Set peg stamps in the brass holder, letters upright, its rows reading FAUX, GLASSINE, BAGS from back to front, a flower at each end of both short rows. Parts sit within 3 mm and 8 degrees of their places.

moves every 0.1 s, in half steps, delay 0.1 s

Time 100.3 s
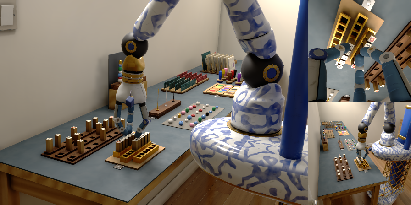C515 R482597518495600501415495553016t500471647i509505646m491505647e537472506

R438498502497562499500
R436500503497570499500
R436500501497572499500
R438500502497572499500
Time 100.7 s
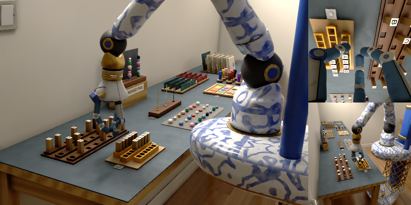C515 R468597519497600501453498588016t500471647i509505646m491505647e527479502

R438500502497572499500
R438500502497572499500
R438500502497570499500
R438502502499568498500
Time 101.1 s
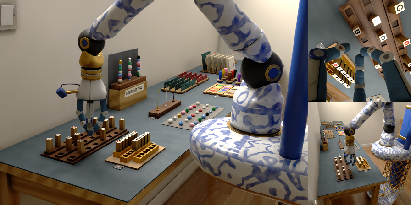C515 R453597520500600500512500599016t500471647i509505646m491505647e518487497

R441506503500566500500
R452512502500550500500
R465514502500532500500
R480508501500516500500
